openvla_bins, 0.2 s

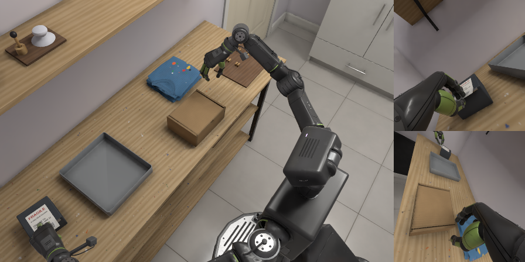R 69 -237 1414, -3 57 82, -96 21 -19, 32, tips 15 23 125, 23 70 125, 7 71 125, -10 41 66, -22 39 60. L -503 342 1117, -41 14 90, 56 82 12, 2, tips 15 -37 123, 23 -53 125, 6 -55 125, -10 -41 61, -21 -40 55. Base. Camera 2015, 3 -57 -82

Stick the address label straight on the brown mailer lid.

127 128 128 128 128 128 85 128 128 128 128 128 128 128 128 128 128 128 128 128 128 128 130 124 119 128 128 128 0 128 127 128 128 129 128 128 129 128 128 128 127 128 128 128 128 128 128
